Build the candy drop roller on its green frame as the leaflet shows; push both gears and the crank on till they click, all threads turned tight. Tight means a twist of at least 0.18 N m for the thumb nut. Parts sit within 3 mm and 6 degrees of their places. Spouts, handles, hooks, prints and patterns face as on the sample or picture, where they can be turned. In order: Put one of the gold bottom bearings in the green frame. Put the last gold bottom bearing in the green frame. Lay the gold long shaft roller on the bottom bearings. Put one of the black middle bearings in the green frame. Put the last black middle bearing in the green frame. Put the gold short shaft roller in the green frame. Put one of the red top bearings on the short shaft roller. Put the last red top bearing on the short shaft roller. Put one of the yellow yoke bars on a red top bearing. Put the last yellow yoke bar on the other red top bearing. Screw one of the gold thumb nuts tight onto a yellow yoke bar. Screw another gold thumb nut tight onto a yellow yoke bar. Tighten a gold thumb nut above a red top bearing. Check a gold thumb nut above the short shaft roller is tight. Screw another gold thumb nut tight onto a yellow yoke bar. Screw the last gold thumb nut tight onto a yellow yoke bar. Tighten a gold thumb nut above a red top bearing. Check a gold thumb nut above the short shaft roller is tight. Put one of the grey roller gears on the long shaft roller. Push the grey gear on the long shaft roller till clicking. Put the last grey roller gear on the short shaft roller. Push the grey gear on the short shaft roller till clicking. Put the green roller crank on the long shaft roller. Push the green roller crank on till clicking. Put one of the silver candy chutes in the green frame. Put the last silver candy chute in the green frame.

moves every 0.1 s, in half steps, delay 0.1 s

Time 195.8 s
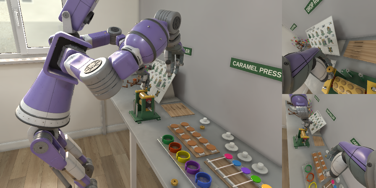C521 R530551449501600500549500587037t515521624i523573625m506573625r490540566e471541387 L506605563500600500453500411019t515469624i524436625m507435625r490457556e453526595

L496500501498614501500
L496500501498614501500e411508565
L496500501498614501500
L498500501498602501500e442512534
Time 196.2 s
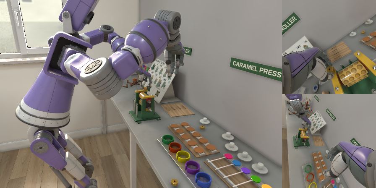C521 R530551449501600500549500587037t515521624i523573625m506573625r490540566e471541387 L506605563499600501404499473019t515469624i524435625m507435625r490457556e437525608

L498502501498590501500
L498500501498574501500t500486496m499509497e487496505
L501500502498558501500e491506505
L501500502498546501500e493530509
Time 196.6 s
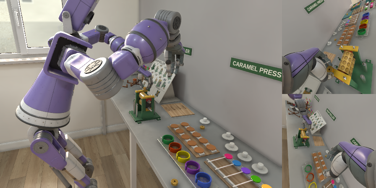C521 R530551449501600500549500587037t515521624i523573625m506573625r490540566e471541387 L506605563500600501407499537019t515469623i524435625m506434625r490457556e429525612

L501500502498546501500
L501500502500554500500e500550506
L501500502500568500500
R500500500 L501500502501584502500
